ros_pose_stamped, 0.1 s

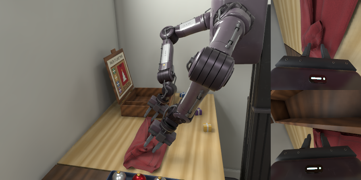R 454 -35 31, 58 0 -81, -81 0 -58, 34. L 384 263 39, 58 0 -81, -81 0 -58, 34. Base. Camera 184 1066 604, 28 -90 -33, -96 -27 -8
right_pose: {position: {x: 0.4545, y: -0.0351, z: 0.0314}, orientation: {x: -0.673, y: 0.674, z: -0.214, w: 0.217}}
right_gripper: {position: 0.0344}
left_pose: {position: {x: 0.3837, y: 0.2634, z: 0.0394}, orientation: {x: -0.674, y: 0.672, z: -0.216, w: 0.218}}
left_gripper: {position: 0.0338}
base: {forward: 0.0000, left: 0.0000, turn_left: 0.000}

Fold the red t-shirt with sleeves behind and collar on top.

right_pose: {position: {x: 0.4549, y: -0.0349, z: 0.0330}, orientation: {x: -0.675, y: 0.677, z: -0.206, w: 0.209}}
right_gripper: {position: 0.0744}
left_pose: {position: {x: 0.3842, y: 0.2621, z: 0.0398}, orientation: {x: -0.677, y: 0.674, z: -0.208, w: 0.209}}
left_gripper: {position: 0.0738}
base: {forward: -0.0001, left: -0.0001, turn_left: 0.000}
